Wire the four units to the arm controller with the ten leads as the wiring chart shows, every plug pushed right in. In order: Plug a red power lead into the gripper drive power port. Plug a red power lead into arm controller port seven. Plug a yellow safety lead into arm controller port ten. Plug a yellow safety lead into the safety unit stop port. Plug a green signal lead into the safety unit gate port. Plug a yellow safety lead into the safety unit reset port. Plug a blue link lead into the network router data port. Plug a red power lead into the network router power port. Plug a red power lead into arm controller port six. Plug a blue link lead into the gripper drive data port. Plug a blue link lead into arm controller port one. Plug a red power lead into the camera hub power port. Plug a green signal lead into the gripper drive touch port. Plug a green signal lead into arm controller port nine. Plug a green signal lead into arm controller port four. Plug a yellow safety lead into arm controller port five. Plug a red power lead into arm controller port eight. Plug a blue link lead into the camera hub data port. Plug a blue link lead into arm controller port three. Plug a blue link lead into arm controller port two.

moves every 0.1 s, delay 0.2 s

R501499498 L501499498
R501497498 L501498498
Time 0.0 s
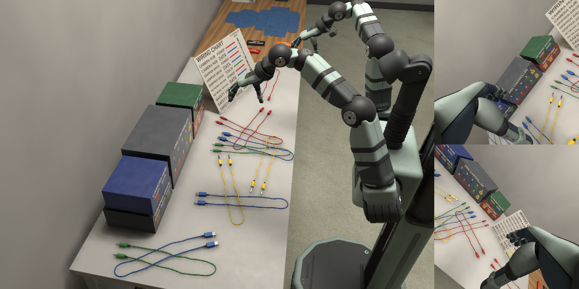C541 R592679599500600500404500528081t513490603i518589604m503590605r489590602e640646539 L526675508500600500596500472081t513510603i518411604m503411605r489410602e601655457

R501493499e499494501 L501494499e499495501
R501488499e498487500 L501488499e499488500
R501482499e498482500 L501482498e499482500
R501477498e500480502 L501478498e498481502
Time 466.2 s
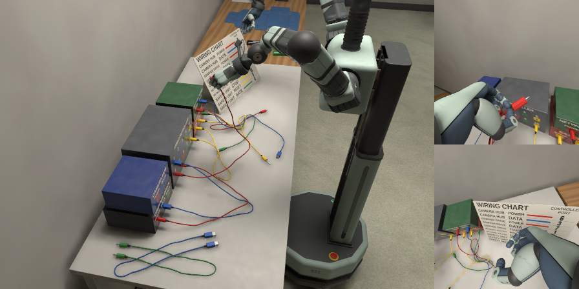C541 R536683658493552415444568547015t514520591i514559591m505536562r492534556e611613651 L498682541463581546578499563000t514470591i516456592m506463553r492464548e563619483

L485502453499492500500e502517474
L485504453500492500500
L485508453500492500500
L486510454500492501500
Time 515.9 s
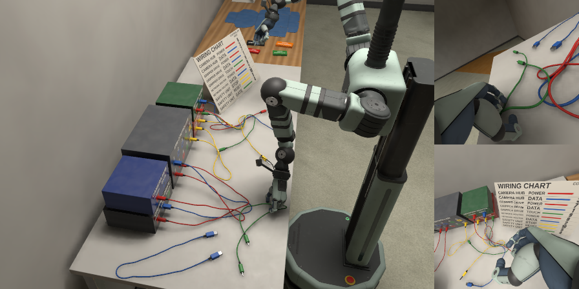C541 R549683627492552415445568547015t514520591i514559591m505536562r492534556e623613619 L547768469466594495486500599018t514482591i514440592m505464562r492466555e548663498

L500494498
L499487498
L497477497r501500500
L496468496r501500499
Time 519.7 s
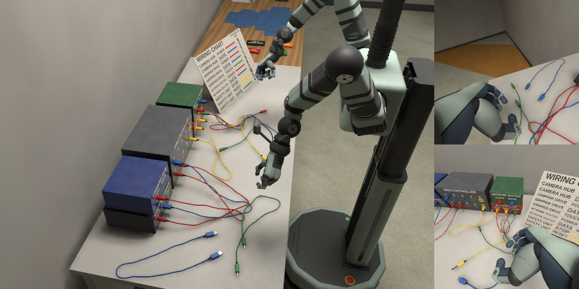C541 R553707587505571430421546541015t514520591i514559591m505536562r492534556e611608596 L532716454450584522500475597015t514480590i514442592m505464563r492466555e581614452

R503511481502496504500 L496492505503508500500e511510475
R502509486501497503500 L497494507502507500500e501532456
R502509486501497502500 L497494505503506500500e497551444
R502508485501497502500 L497494501503505500500e498548457
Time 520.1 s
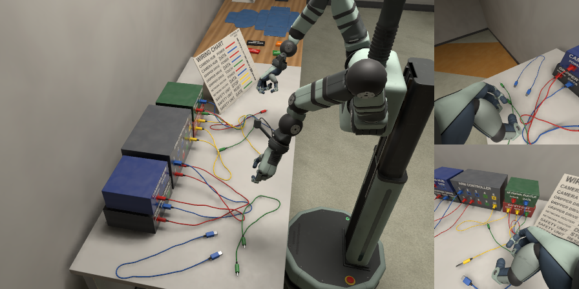C541 R554715575506575434415538536015t514520591i514559591m505536562r492534556e605610589 L529711457455582536516468593015t514480590i514442592m505464563r492466555e590616438

R503511479502496504500 L496492502504507500500e500543469
R505518469503494506500 L494487508506512500500e503545471
R506523462503492507500 L492485510507515500500e503543477
R505524459502492508500e476519485 L491484510507516500500e503534485
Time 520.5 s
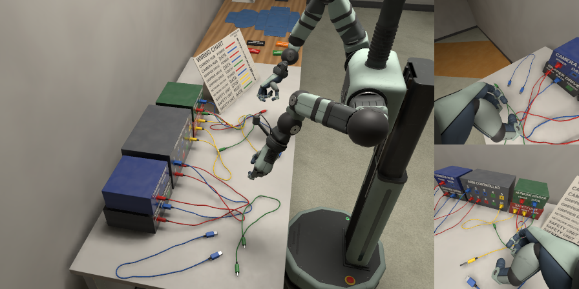C541 R555720566506577437411533532015t514520591i514559591m505536562r492534556e601612585 L527708459460579546527462589015t514480590i514442592m505464563r492466555e591637418

R505524459502492508500e476521496 L490484510507517499500e502523491
R505524460502491508500e476524496 L490483511508517499500e500515495
R505524459501491509500e474528496 L491483512508516499500e499510498
R506524458501491509500e473534499 L491484510507516498500e497503501
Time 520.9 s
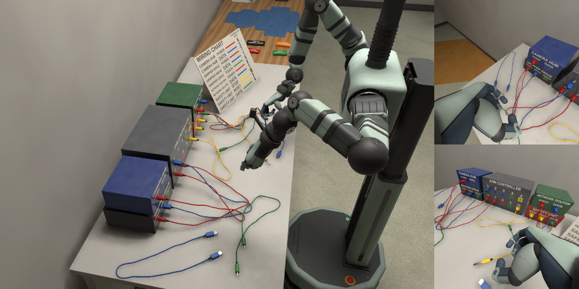C541 R556731548505580441404521521015t514520591i514559591m505536562r492534556e591620579 L522700463474573563547453575015t514480590i514442592m505464563r492466555e592652410

R505523459501491509500e474537502 L491484510507517497500e494498503
R504522462500492509500e475541505 L491484510507517497500e492494505
R504519468500493508500e479538505 L491484510508516497500
R504513479500495505500e487527501 L491483511507516497500
